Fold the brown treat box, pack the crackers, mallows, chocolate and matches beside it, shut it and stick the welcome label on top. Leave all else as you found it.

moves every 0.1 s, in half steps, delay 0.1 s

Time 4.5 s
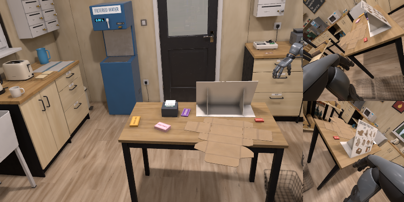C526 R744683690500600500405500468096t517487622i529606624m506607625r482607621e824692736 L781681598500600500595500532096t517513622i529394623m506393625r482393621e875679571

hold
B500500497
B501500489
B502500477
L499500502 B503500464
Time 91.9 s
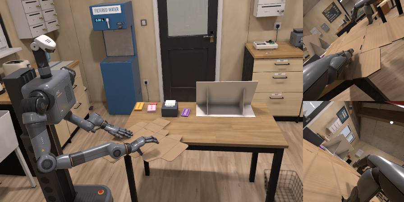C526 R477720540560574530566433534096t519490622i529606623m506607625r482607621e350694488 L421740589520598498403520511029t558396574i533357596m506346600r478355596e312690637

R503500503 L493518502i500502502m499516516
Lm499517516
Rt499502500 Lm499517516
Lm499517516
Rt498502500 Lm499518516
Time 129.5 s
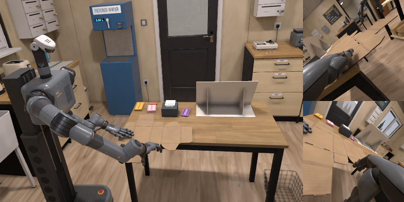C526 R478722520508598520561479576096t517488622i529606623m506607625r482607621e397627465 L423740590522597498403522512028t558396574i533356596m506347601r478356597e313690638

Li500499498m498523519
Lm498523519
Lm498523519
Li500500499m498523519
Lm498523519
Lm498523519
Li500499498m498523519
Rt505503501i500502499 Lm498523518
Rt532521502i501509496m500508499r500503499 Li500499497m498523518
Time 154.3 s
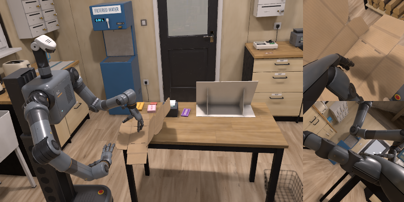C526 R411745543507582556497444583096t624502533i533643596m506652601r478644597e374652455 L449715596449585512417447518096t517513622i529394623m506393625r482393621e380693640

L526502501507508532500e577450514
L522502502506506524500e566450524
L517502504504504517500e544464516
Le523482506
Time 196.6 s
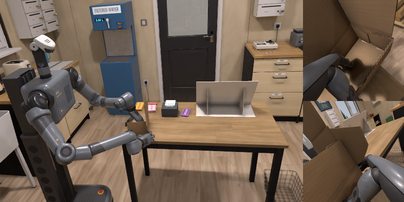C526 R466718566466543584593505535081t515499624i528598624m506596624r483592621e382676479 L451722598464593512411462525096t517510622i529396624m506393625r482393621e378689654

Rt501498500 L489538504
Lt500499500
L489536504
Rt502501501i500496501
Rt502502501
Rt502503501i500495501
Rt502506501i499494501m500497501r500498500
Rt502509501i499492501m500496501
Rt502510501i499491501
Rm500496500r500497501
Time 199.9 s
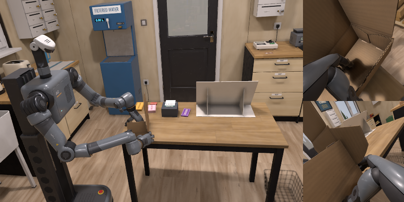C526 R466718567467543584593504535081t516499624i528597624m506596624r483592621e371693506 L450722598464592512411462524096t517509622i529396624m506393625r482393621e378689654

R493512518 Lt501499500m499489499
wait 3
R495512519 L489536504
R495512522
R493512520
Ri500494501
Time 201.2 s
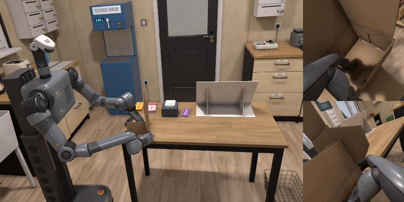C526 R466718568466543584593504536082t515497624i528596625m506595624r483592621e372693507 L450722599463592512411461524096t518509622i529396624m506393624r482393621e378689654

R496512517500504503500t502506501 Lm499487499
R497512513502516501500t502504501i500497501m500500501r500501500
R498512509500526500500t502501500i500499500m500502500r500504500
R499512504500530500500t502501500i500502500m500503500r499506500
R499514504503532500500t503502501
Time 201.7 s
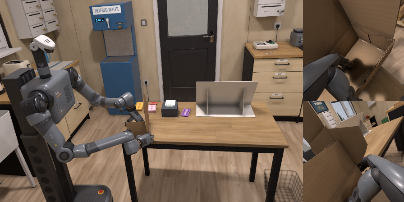C526 R466718567473542586596505528083t514495623i528594625m506595625r483593621e367695507 L450722599463592512411461524096t518508622i529396624m506393624r482393621e378689654

R500514503503534500500i500502500m500501500
R499512504501534498500t504505502
R499510504501532498500t505508502
R499512507501528498500t506510502
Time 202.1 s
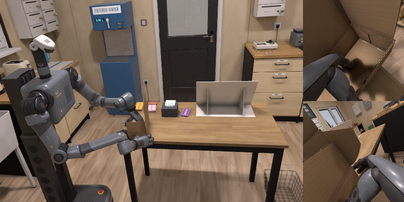C526 R467718565489541590599504510090t514491622i528597625m506597624r483597621e358698510 L450722599463592512411461524096t518508622i529396624m506393624r482393621e378689654

R501512511501520498500t506511502
Rt506513503
Rt507514503
Rt507515503 Lm499487499
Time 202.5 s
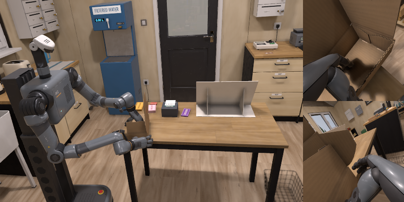C526 R466718563501541591600504498091t515490622i528597625m506597624r483597621e353699513 L450722599463592512411461524096t518508622i529396624m506393624r482393621e378689654

Rt507516503
R503510521t507517503
Rt507518503 L492536501
Rt508519503 Lt499500500m499487499
Rt508520503
Rt508521503 Lm499486499
Rt508522503
Rt509523503 Lm499486498
R506510521t509523503 Lt500503501m499486498
Rt509524503 Lt500504500
R507508519t509525502
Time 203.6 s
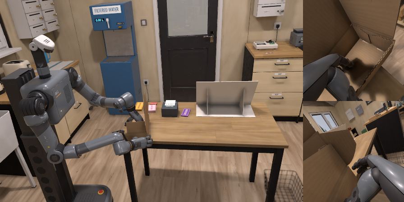C526 R466718563500541591600504499088t516493623i528597625m506597624r483597621e353699512 L450722599464592513411462523096t517511622i529396624m506393625r482393621e378689654

Lt501501500
Rt509525502 Lm499486497
Rt509525502 Lm499486497
Rt509525502 Lm499486497
Rt508522502m500499500r500499500
R502508520500516500500t503513501i499494500m500494500r501494500 Lt500498500m499487498
R489506517500526497500t501515501i499489500m500488500r501488500 Lm499487498
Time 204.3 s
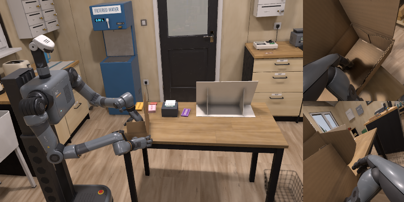C526 R466718563500541591600503499087t516494623i528597625m506597624r483597621e353699512 L450722599463592513411461523096t517515621i529396624m506392624r482393621e378689654

R477504518498534496500t501514501i499489500 Lt500497500m499487498
R472504518497536495500t502508501i500496500m500495500r500495500 Lm499487498
R478500513493528489500t503506500i500497500m500498500r500498500 Lt500500501m499487498
R490498512487516484500t504501500i500501500 Lm499488498
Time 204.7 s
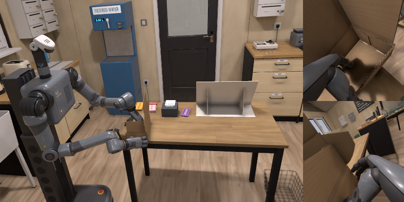C526 R462717563514542590599501484068t513502623i527586625m506586624r484586621e341700520 L450722599464592512411462523096t517512621i529396624m506392624r482393621e378689654

R497498510485508480500t504504501i500497500m500498500 Lt500501500
R498498512485504480500t504512501i499493500m500496500 Lm499489499
R498496514484504479500t503515500i499491500m500495500 Lm499490499
R498496514484504479500t503512500m500497500 Lm499490500
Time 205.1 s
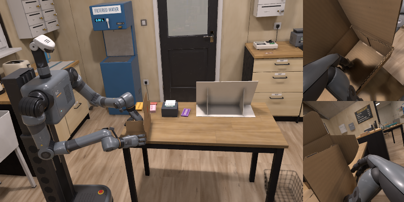C526 R459716564527548583596485477059t514508624i527584625m506584624r484585621e334700523 L450722599464592512411462524096t517513622i529396624m506391623r482393621e378689654

R500496516484500479500t504497500i500505500m500503500 Lm499491500
R503494515485494477500t505492500m500504500 Lm499491500
R504494517485492477500t506491500 Lm499491500
R502494517485492477500t506491500 Lm499491500
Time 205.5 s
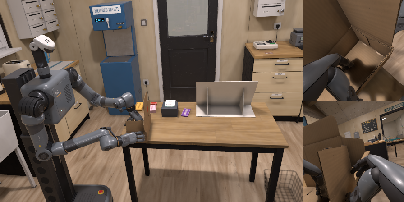C526 R459714565534553578592467482053t514513624i527582625m506584624r484585621e332700519 L450722599464592512411462524096t517513622i529396624m506391624r482393621e378689654

R500488521486490476500i500504500 Lm499490500
R498484524486486476500t501497500i500504500
R498482524486486476500t498502500i500505500 Lm499489499
R498482524485486474500t497503500i500505500 L489536501m499489499
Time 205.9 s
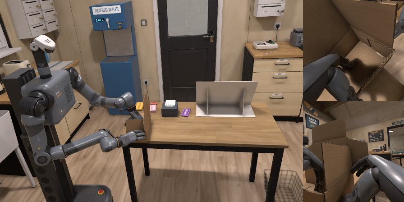C526 R458714565539556573587451492062t520505624i527583625m506585624r484585621e333700510 L450722599464592512411462524096t517513621i529396624m506393625r482393621e378689654

R499492517481484476500 Lm499489499
R501496514480482478500 L492536501m499490499
R501500514480482478500t500506500i500495500m500498500 Lm499490499
R500500516480480478500t501509500i499493500m500497500 Lm499490499
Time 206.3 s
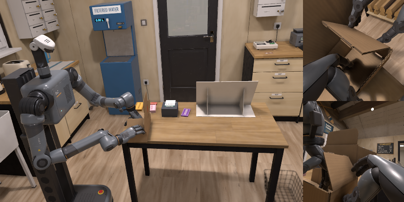C526 R458710568542558570576436507063t517507624i527588625m506585624r484585621e338698498 L450722599464592512411462524096t517513621i529396624m506393625r482393621e378689654

R500500516478480479500
R500500516480482481500i500494500m500499500 Lm499490499
R500500516480482481500t501504500i500497500m500501500 Lm499490499
R500500516478482479500t501502500i500499500 Lm499490499
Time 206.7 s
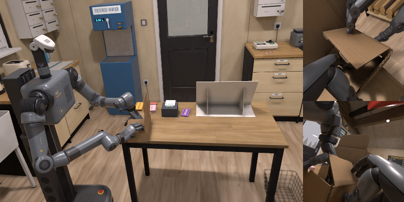C526 R457710570543562566563427528056t516511624i527584625m506582625r484585621e348693484 L450722599464592512411462524096t517513621i529396624m506393625r482393621e378689654

R503502515479482485500t501501500 Lm499490499
R506504515478480498500t501501500m500501500 Lm499490499
R507506516476478506500t501501500i500501500 Lm499490499
R509508518475478508500t501503500i500499500m500498500r501492500 Lm499490499
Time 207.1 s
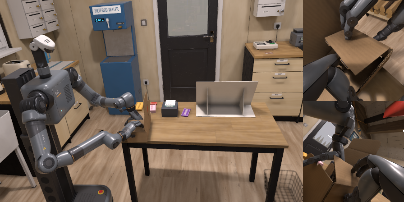C526 R456709572541568561550427547058t516509623i527583625m506584624r484585621e358685475 L450722599464592512411462524096t517513621i529396624m506392624r482393621e378689654

R508508515476478506500t501503500
R508510515478478508500
R507514516477478509500i500499500 Lm499490500
R503518518474478509500 L492536501m499490500
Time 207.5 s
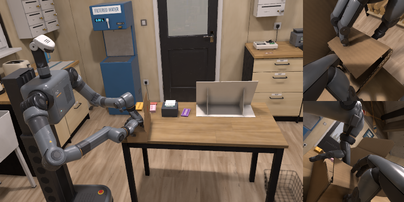C526 R457709574529579554543439567059t516507623i527583624m506582624r485578621e374672468 L450722599463592512411462524096t517513621i529396624m506392624r482393621e378689654

R500524518473480511500 Lm499490500
R500524516473482511500 Lm499490500
R500526516473482511500 Lt499499499i500498499m499490500
R500524516474482512500 Lt499498500i500497499m499490501
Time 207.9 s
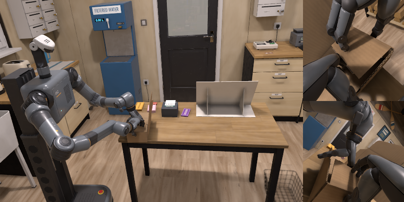C526 R457710575519589541535455582060t516506623i527583625m506581624r485577621e388658468 L450722599464593510411462524096t518513621i529396624m506393624r482393621e378689654

R500522516474482512500 Lt499498500
R498522514475482511500t501505501 Lt499497500i500495498
R497524513475482511500 Lt500496501m499490500
R500522513475482511500 Lm499490499
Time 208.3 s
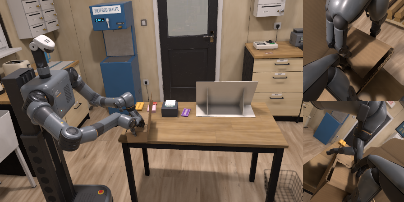C526 R457712576510596527527471592061t516505623i527583625m506582624r485577621e398649473 L450722599464593511411462524096t517512621i529394624m506393625r482393621e378689654

R499518510482488509500 Lm499490499
Lm499490499
R497514510497496503500 Lm499491499
Li500496498
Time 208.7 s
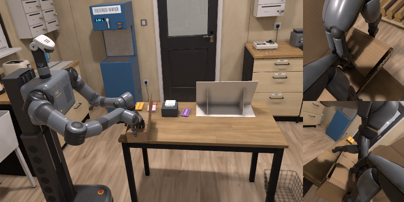C526 R457714577504599514519485597059t517505624i527583625m506579624r485577621e402647477 L450722599464593511410463524096t517509622i529395624m506392625r482393621e378689654

hold
R497514513 Lm499492500
Lm499492500
R497514513
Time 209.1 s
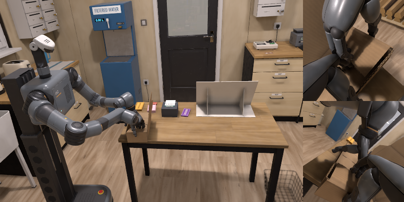C526 R457714577504599514519485597059t517505624i527583625m506578624r485577621e402647478 L450722599464593511410463524096t517509622i529395624m506392624r482393621e377689654

R497514516 Li501495498m499492501
Lm499493501
R497514513 Lm499493501
R497514513 Lt500499500m499493501
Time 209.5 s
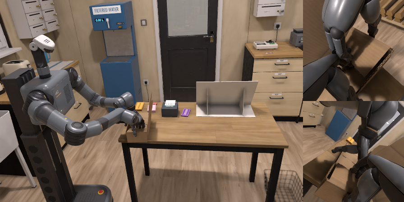C526 R457714577504599515519485597059t517505624i527583625m506577624r485577621e402647478 L450722599464593510410463524096t517509622i529393623m506392624r482393621e377689654

Lm499493501
R496514515 Lm499493501
Li500498499m499493501
Lm499493501
Lm499493501
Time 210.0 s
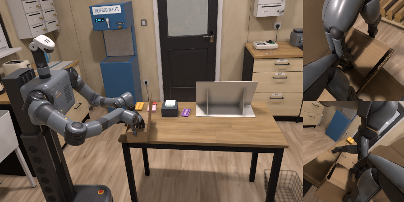C526 R457714577504599515519485597058t517505624i527583625m506577624r485577621e402647478 L450722599464593510410463524096t517508622i529393623m506392624r482393621e377689654

Li500498499m499493501
Lm499493501
Lm499493501
Lm499494501
Lm499494501
Li500496498m499494501
Li500495498m499494501
hold
Li500495497
Lm499494501
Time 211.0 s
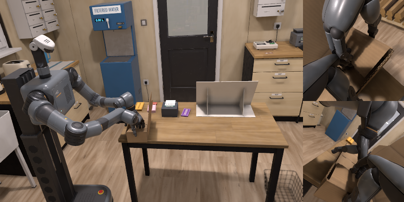C526 R457714577504599515519485597058t517505624i527583625m506576624r485577621e402647478 L450722599465593510410463524096t518509622i529393623m506392625r482393621e377689654

Lm499494501
Lm499494501
Li500495497
Lt501500500
hold
Li501495497
Lm499495500
Lt499499500i501494497m499495500
Lm499495501
Lm499495501
R496514515
Lm499495502
Lm499496502
Lm499496502
Lm499496502
Lt499500500m499496502
Lm499496502
Lm499496502
Lm499496502
Li500496497m499496502
Lm499496502
Lm499496502
Lm499496502
Lt499499500i500496497m499496502
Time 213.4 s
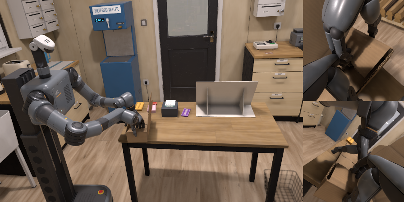C526 R457714577504599515519485597058t517505624i527583625m506576624r485577621e402647478 L450722599465593510410463524096t518508622i529392623m506392624r482393621e377689654

Li500496498m499496502
Lm499496502
Lm499496502
Li500496498m499496502
Lm499496502
Lm499496502
Lm499496502
hold
Lm499496501
Lm499496501
Lm499496501
Lm499497501
Li500495497m499497501
Lm499497501
hold
Lm499497502
Lm499497502
Lm499497502
Lm499497502
Lm499497502
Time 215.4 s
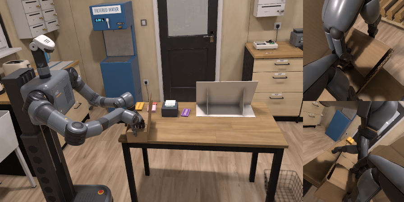C526 R457714577504599515520485597058t517505624i527583625m506576624r485577621e402647478 L450722599464593510410463524096t517508622i529392623m506392624r482393621e377689654

Li500496498
Lm499497503
Lm499497503
Lm499498503
Lm499497502
Lm499497502
hold
Lm499497501
Lm499497501
Lm499497501
hold
Lm499497502
Lm499498502
Lm499498502
Lt500500501m499498502
Lm499498502
Lm499498502
Lt500498500m499498502
Lm499498502
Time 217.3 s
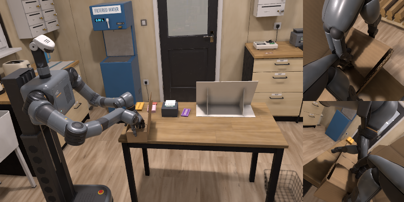C526 R457714577504599515520485597058t517505624i527583625m506576624r485577621e402647478 L450722599465593510410463524096t518509622i529392623m506393624r482393621e377689654

Li500495497m499498502
Li500495497m499498502
Lm499498502
Lm499498502
Lm499498502
Lm499498502
Li500496497m499498502
Lm499498502
Lm499498502
Lm499498502
Lt499499500m499498502
Lm499498502
Li500496497m499498502
Li500496497m499498502
Li500497497m499498502
Li500497498m499498502
Lm499498502
Lm499498502
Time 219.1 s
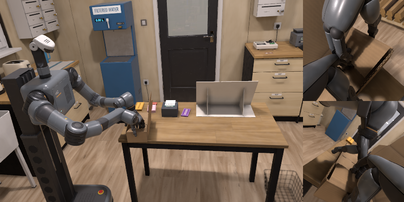C526 R457714577504599515520485597058t517505624i527583625m506576624r485577621e402647478 L450722599465593510410463524096t517508622i529391622m506393624r482393621e377689655

Li500498500
Li500499500m499499502
Li500501501m499499503
Li500503501m499499502
Li500503501m499499502
R496514515 Lm499499502
Li500501501
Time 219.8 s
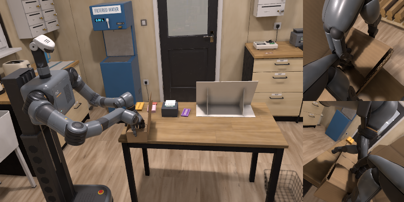C526 R457714577504599515520485597059t517504624i527583625m506576624r485577621e402647478 L450722599465593510410463524096t517508622i529394623m506393624r482393621e377689655

Li500501501
hold
Rt500506500 Lm499498502
Lm499498502
Lm499498503
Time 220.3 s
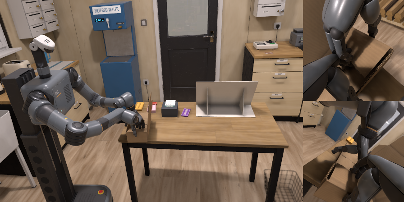C526 R457714577504599515520485597058t517505624i527583625m506576624r485577621e402647478 L450722599465593510410463524096t517508622i529395624m506393624r482393621e377689655

Lm499498503
Lm499498502
Lm499498502
Li500498499
hold
Lm499498501
Lt500500501i500496498m499498501
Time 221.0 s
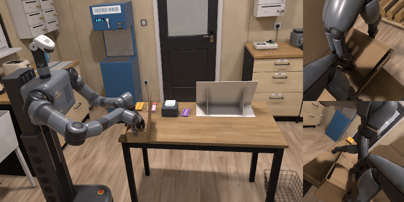C526 R457714577504599515520485597058t517505624i527583625m506576624r485577621e402647478 L450722599465593510410464524096t517508622i529397624m506393625r482393621e377689655

Lm499498501
Li500495498m499498502
Lt500498500i500494498m499498502
Lm499498502
Li500495498m499498502
